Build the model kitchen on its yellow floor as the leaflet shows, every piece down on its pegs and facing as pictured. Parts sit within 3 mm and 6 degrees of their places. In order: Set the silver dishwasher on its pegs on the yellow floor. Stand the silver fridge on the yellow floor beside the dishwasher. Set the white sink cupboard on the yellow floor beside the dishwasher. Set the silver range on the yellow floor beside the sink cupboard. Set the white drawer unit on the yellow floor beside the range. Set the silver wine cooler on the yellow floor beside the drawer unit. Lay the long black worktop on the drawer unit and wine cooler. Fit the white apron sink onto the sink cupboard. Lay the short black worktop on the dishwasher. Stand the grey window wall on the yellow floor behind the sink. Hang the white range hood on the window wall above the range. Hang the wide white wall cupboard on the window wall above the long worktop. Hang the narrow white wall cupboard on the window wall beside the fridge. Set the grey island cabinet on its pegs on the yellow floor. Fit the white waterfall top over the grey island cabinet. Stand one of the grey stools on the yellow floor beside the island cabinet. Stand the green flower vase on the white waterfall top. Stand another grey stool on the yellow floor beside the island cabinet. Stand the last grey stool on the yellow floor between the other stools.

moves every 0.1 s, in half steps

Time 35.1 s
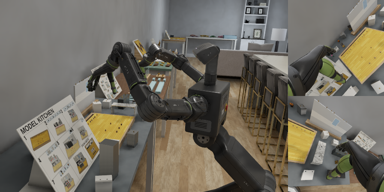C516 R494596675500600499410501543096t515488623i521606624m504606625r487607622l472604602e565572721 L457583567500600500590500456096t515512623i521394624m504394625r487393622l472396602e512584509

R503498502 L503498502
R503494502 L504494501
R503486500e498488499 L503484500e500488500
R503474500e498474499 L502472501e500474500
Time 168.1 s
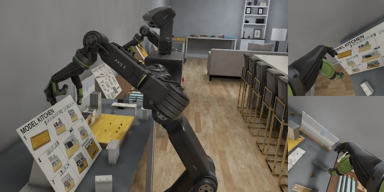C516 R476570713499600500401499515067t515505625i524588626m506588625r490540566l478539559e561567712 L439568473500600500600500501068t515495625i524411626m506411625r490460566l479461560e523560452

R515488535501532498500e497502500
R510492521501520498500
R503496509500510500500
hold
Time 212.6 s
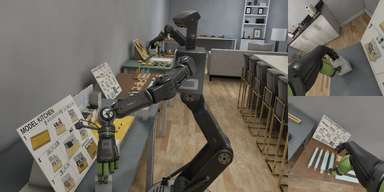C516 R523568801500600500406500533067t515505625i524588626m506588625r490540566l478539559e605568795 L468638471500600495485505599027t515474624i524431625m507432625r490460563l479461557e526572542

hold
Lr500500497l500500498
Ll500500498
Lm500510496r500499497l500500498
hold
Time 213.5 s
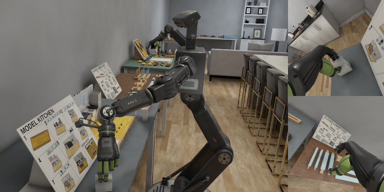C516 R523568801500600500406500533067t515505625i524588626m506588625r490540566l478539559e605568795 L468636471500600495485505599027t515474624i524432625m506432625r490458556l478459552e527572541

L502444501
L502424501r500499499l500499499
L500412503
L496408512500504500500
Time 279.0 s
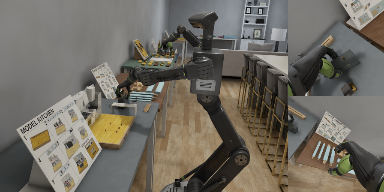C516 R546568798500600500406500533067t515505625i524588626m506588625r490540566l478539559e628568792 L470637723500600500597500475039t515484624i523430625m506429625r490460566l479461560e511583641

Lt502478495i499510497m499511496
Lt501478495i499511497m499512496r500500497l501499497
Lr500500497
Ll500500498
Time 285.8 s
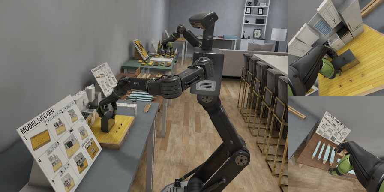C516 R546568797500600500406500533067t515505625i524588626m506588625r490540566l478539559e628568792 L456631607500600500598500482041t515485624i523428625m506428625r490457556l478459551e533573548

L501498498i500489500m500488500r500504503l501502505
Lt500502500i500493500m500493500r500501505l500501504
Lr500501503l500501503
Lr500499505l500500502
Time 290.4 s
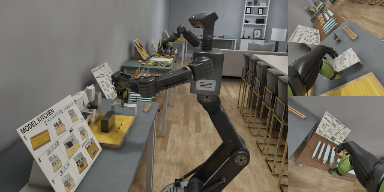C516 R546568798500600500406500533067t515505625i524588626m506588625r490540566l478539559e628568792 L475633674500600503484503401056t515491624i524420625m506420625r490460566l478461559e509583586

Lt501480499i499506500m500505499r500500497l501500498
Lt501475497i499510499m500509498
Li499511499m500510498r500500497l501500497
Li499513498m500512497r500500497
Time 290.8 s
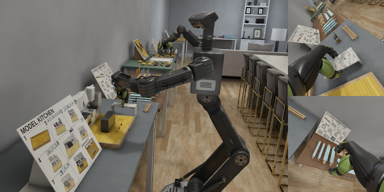C516 R546568798500600500406500533067t515505625i524588626m506588625r490540566l478539559e628568792 L475633673500600503484503401053t515487625i524419625m506419625r490460563l479461557e509583586

L501494498l500500498
L501484498t502478496r500500497l500500498
L501462498
L501442496t502477496r500499497l500499498
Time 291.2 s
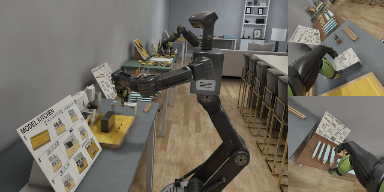C516 R546568798500600500406500533067t515505625i524588626m506588625r490540566l478539559e628568792 L474630673500600503484503401052t515487624i524420625m507420625r490460560l479461554e509582586

L500424493500496500500
L498416486500490500500m499511498r500499498l500499498e497458483
L494424467501478498500e504458466
L488436448501466498500r499499498l500499498e516460445
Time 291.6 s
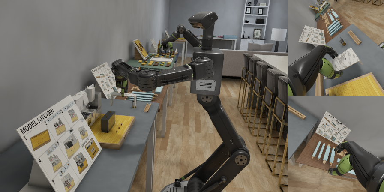C516 R546569798500600500406500533067t515505625i524588626m506588625r490540566l478539559e628568792 L474614670500600503492503400052t515487624i524420625m506420625r490459557l479459552e509573581

L483450427500454500500e527470433
L480462413500444500500e537476426
Re499500502 L478468409500440500500r500498499e544476426
L476468408500438500500e546476430
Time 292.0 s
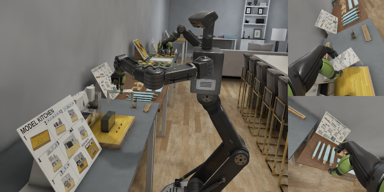C516 R546568797500600500406500533067t515505625i524588626m506588625r490540566l478539559e629567792 L470606655499600503526503404052t515487624i524420625m506420625r490458556l478458551e516567565

Re496502502 L477468406500436500500e547478440
L476466408500438500500e545478446
L477472406500438500500e541484455
L476466405500436500500e538480463
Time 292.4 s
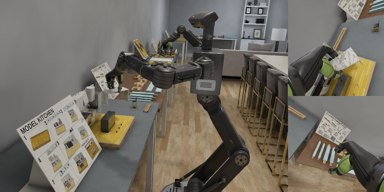C516 R546568798500600500406500533067t515505625i524588626m506588625r490540566l478539559e628568792 L463598632497600502572504431052t515487624i524420625m506420625r490457556l478458551e526563553

L477470406498438499500
L478472409500440500500
L480488423500446500500
L485506438500456500500
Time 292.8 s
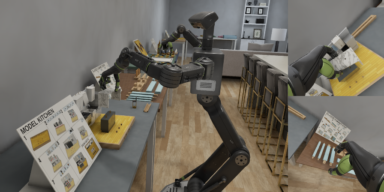C516 R546568797500600500406500533067t515505625i524588626m506588625r490540566l478539559e628568792 L458594613497600502595503469052t515487624i523420625m506420625r490457556l478458551e533561548

L491530457498472499500
L497548476498484499500
L500550490
L500542497
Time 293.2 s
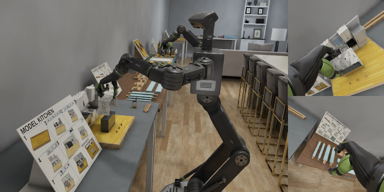C516 R546568797500600500406500533067t515505625i524588626m506588625r490540566l478539559e628568792 L457603607498600501599502484052t515487624i523420625m506420625r490457556l478458551e534563546

L503526500
L503512500
hold
hold
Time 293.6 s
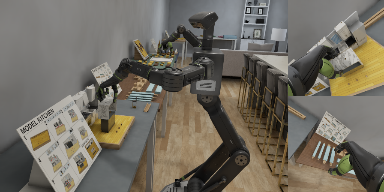C516 R546568797500600500406500533067t515505625i524588626m506588625r490540566l478539559e628568792 L457607607498600501599503484052t515487624i523420625m506420625r490457556l478458551e535565546

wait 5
L503498500
L503500500
L502504501
L502508501501498498500
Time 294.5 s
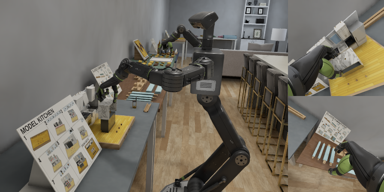C516 R546568797500600500406500533067t515505625i524588626m506588625r490540566l478539559e628568792 L457607607498600501599503484052t515487624i523420625m506420625r490457556l478458551e535565546

L503516500
L503522500
L503532500
L503540500e500506500
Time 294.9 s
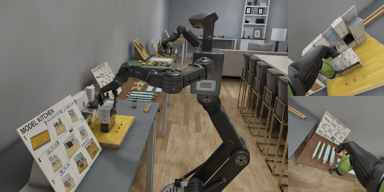C516 R546568797500600500406500533067t515505625i524588626m506588625r490540566l478539559e628568792 L457613607498600501599502484052t515487624i523420625m506420625r490457556l478458551e534566546

L501538498
L502532497
L503522500
L501512498
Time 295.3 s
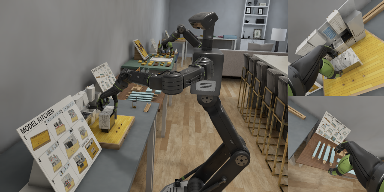C516 R546568797500600500406500533067t515505625i524588626m506588625r490540566l478539559e628568792 L457621607498600501599502484052t515487624i523420625m506420625r490457556l478458551e534568546

hold
hold
hold
hold
L502500497
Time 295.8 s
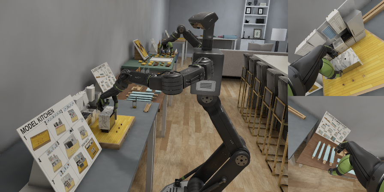C516 R546568797500600500406500533067t515505625i524588626m506588625r490540566l478539559e628568792 L457621607498600501599502484052t515487624i523420625m506420625r490457556l478458551e534568547

L502502497502502501500
L501502498
L501504498
L501506498501500498500
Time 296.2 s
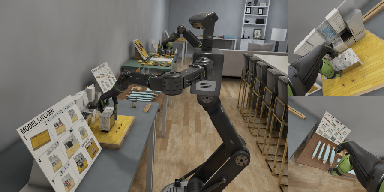C516 R546568797500600500406500533067t515505625i524588626m506588625r490540566l478539559e628568792 L457623607498600502599502484052t515487624i523420625m506420625r490457556l478458551e535569546

L501508498
L503506500
L503504500
L501502498
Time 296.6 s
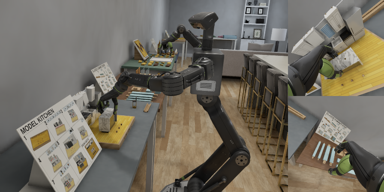C516 R546568797500600500406500533067t515505625i524588626m506588625r490540566l478539559e628568792 L457624607499600502599502484052t515488624i523420625m506420625r490457556l478458551e535569546

hold
Lt500477496m500510498
hold
hold
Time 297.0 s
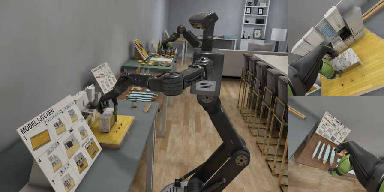C516 R546568797500600500406500533067t515505625i524588626m506588625r490540566l478539559e628568792 L457624607499600502599502484052t515487624i523420625m506420625r490457556l478458551e535569546

hold
L501502498
L501506498
L501510498
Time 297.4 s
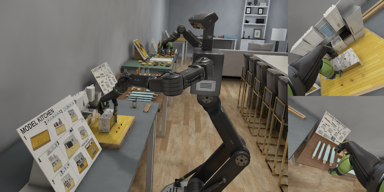C516 R546568797500600500406500533067t515505625i524588626m506588625r490540566l478539559e628568792 L457625607499600502599502484052t514487624i523420625m506420625r490457556l478458551e535570546

L501508498
L501504498
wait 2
Lt501488499i500506500m500505500
Lt501500500i500501500m500501500
Lt500502500i500498500m500498500
Lt500504500i500496500m500496500
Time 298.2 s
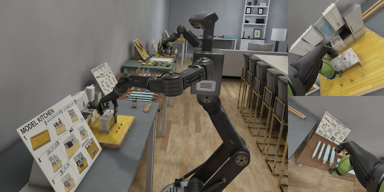C516 R546568797500600500406500533067t515505625i524588626m506588625r490540566l478539559e628568792 L457626607499600502599502484056t515490624i524419625m506419625r490457556l478458551e535570547

Lt500508500i500491500m500490500r500501502l500501501
Lt500508500m500492500r500504504l501502505
Lt500505500r500501505l500501504
Lt500501500m500499500r500501503l501502504
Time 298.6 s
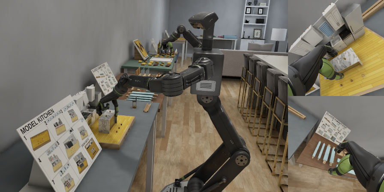C516 R546568797500600500406500533067t515505625i524588626m506588625r490540566l478539559e628568792 L457627607499600502599502484072t514497625i524411625m506410625r490459559l478460554e535570547

Lr500499504l500501504
Lt501499500r500500504l501501504
Ll500499503
Lr500500502l501500502
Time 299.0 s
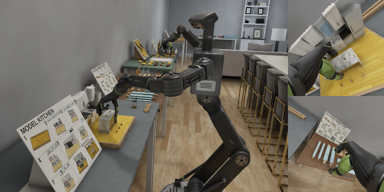C516 R546568797500600500406500533067t515505625i524588626m506588625r490540566l478539559e628568792 L457627607499600502599502484071t515497625i524410625m506410625r490459564l479461559e535570547

Lr500500502l500500501
Rt500511500i500489500m500488500 L501496498r500501501
L501492498r500501501
Rt500511500i500490500m500494500 L504480498
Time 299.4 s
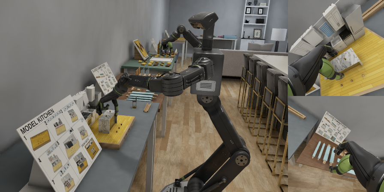C516 R546568797500600500406500533051t515513625i524580626m506579625r490540566l478539559e628568792 L457626607499600502599502484071t515497625i524410625m506410625r490460566l478461560e535570546

Rt500503500m500497500 L504464498
Rt500502500 L510448490
Rt500503499i500497499m500496499 L522436476500498500500
Rt500500499i500499500m500499500 L537430457500496500500
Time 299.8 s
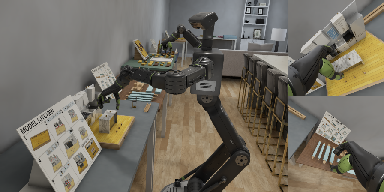C516 R546568798500600500406500533041t515518624i524575625m506575625r490540566l478539559e628568792 L460614603498600502599502485071t515497625i524410625m506410626r490460566l478461560e538567544

Rt500501500 L551430441500494500500
Rt500499500 L562432429498494499500
L569432422498494499500
L570436420500492497500
